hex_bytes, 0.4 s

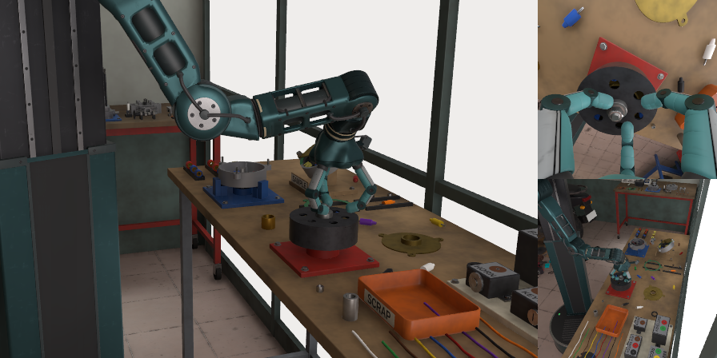R 129 384 1209, 0 100 0, 30 0 -95, 44, tips 0 -30 136, 26 15 136, -26 15 136. Base. Camera 480, 0 26 97, 100 -2 0

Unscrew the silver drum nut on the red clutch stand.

5F27F97F97F67FC85AB38800800800800800800800800800800800800
